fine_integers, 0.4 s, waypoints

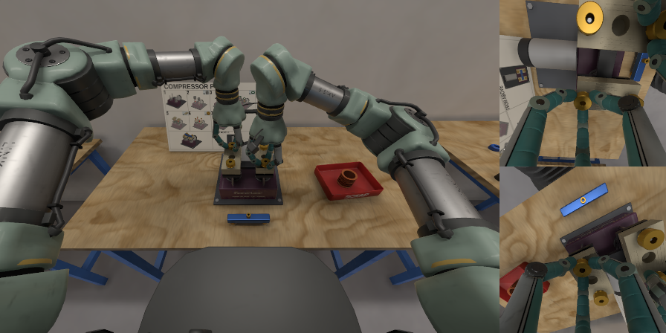R 467 -45 186, 0 0 -100, 83 55 0, 22, tips 0 -19 146, 16 9 146, -17 10 146. L 547 59 185, 0 0 -100, -83 -56 0, 22, tips 0 20 146, 17 -9 146, -16 -9 146. Base. Head 0 45. Camera 108 1 528, 70 0 -71, 0 -100 0
46685,-4526,18587,-14829,-27692,-40,2218,0,-1925,14578,1582,918,14578,-1675,1044,14592,54661,5914,18538,-27745,14714,-14,2212,0,1954,14609,1730,-917,14648,-1564,-902,14591,0,0,0,11,7871

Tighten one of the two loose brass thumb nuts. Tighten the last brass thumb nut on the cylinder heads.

46727,-4637,18612,-2761,-31348,-84,3021,0,-2284,14558,1957,1063,14563,-1933,1245,14576,54688,5937,18560,-31270,2782,-20,3103,0,2425,14564,2062,-1142,14631,-1864,-1093,14573,0,-14,-6,32,7850
